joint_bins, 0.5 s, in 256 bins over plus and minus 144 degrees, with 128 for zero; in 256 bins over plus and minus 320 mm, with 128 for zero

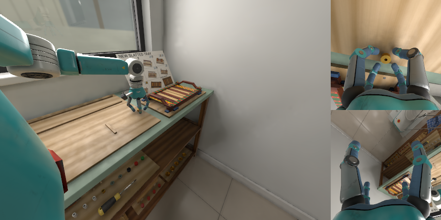R joints 93 30 -51 85 94 -113 -14, 444 -61 394, 0 0 -100, 0 100 0, 126, tips 0 -73 123, 72 0 123, 0 72 123, -72 0 123. L joints 24 60 -30 80 -116 82 163, 427 503 21, -1 0 -100, -87 49 1, 42, tips 0 28 123, 28 0 123, 0 -27 123, -28 0 123. Torso joints 535. Base. Head 42 32. Camera 143 60 330, 63 57 -53, 67 -74 0

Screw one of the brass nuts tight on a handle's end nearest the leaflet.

128 128 128 128 128 128 128 255 128 128 128 128 128 128 128 128 128 128 128 128 128 128 128 128 128 128 128 69 128 126 128 126 128 128 128 129 128 130 128 128 128 128 128 128 128 128
